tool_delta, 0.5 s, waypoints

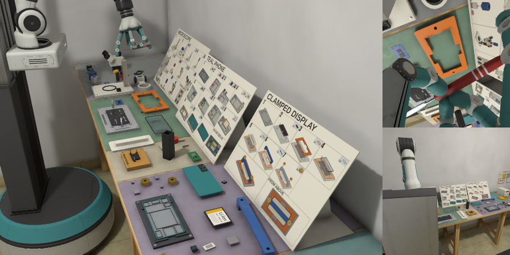R -261 522 1819, 24 93 -27, 58 -36 -73, 7, tips 0 -11 131, 90 -29 145, 6 10 132, -7 10 131, -90 -29 145. Base. Camera 747, 0 46 89, 100 1 0

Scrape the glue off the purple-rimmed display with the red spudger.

R414598558480476460493t500514489i500500500m493485487r508488488l500500500 B500500500
